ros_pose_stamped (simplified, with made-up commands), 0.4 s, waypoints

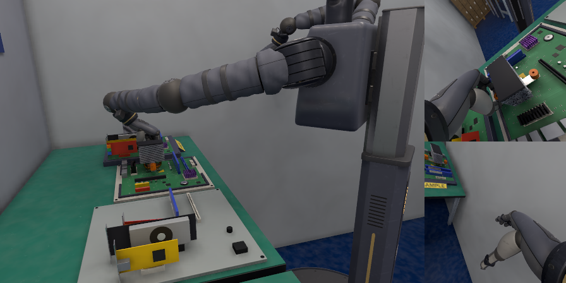R 460 -353 293, 0 0 -100, 100 0 0, 96, tips 15 -12 123, 21 106 124, 4 106 125, -13 107 122, -28 104 102. L 604 247 43, 1 0 -100, 62 79 0, 8, tips 17 -30 124, 16 -62 126, 7 -45 69, -10 -41 62, -22 -41 56. Base. Camera -202 921 388, 59 -76 -29, -80 -60 -3
right_pose: {position: {x: 0.4605, y: -0.3529, z: 0.2927}, orientation: {x: -0.707, y: -0.707, z: 0.000, w: 0.000}}
right_gripper: {position: 0.0960}
right_thumb: {thumb_x: 0.0149, thumb_y: -0.0120, thumb_z: 0.1231}
right_index: {index_x: 0.0211, index_y: 0.1057, index_z: 0.1242}
right_middle: {middle_x: 0.0039, middle_y: 0.1063, middle_z: 0.1253}
right_ring: {ring_x: -0.0126, ring_y: 0.1067, ring_z: 0.1216}
right_little: {little_x: -0.0282, little_y: 0.1044, little_z: 0.1022}
left_pose: {position: {x: 0.6036, y: 0.2473, z: 0.0429}, orientation: {x: 0.326, y: 0.945, z: -0.001, w: 0.003}}
left_gripper: {position: 0.0083}
left_thumb: {thumb_x: 0.0166, thumb_y: -0.0300, thumb_z: 0.1241}
left_index: {index_x: 0.0158, index_y: -0.0619, index_z: 0.1257}
left_middle: {middle_x: 0.0067, middle_y: -0.0445, middle_z: 0.0693}
left_ring: {ring_x: -0.0096, ring_y: -0.0410, ring_z: 0.0623}
left_little: {little_x: -0.0218, little_y: -0.0405, little_z: 0.0562}
base: {forward: 0.0000, left: 0.0000, turn_left: 0.000}

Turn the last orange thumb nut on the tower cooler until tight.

right_pose: {position: {x: 0.4604, y: -0.3529, z: 0.2927}, orientation: {x: -0.707, y: -0.707, z: 0.000, w: 0.000}}
left_pose: {position: {x: 0.6036, y: 0.2470, z: 0.0429}, orientation: {x: 0.327, y: 0.945, z: 0.000, w: 0.004}}
left_gripper: {position: 0.0000}
left_thumb: {thumb_x: 0.0137, thumb_y: -0.0504, thumb_z: 0.1179}
left_index: {index_x: 0.0189, index_y: -0.0402, index_z: 0.1197}
left_middle: {middle_x: 0.0067, middle_y: -0.0445, middle_z: 0.0689}
left_ring: {ring_x: -0.0096, ring_y: -0.0410, ring_z: 0.0615}
left_little: {little_x: -0.0216, little_y: -0.0405, little_z: 0.0564}
